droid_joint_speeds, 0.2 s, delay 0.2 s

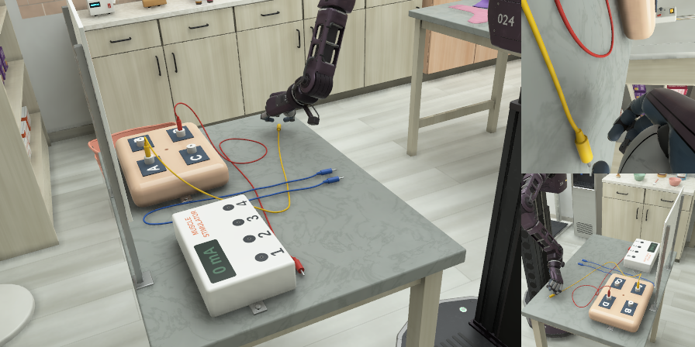R joints 53 79 -115 93 6 -64 92, 291 -572 26, -30 -58 -75, 86 -51 4, 13, tips 15 21 90, 14 58 92, 6 37 62, -8 34 55, -18 33 50. Torso joints 745. Base. Camera 879 560 582, -36 -79 -49, -89 46 -9

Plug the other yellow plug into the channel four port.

[-0.08, -0.08, 0.00, -0.11, -0.02, 0.03, 0.08, 0.83, 0.000, 0.000, 0.000, 0.000, 0.000, 0.000, 0.000, 0.000, 0.000, 0.000, 0.000, 0.000, 0.000, 0.000, 0.000, 0.000, 0.000, 0.000, 0.00]
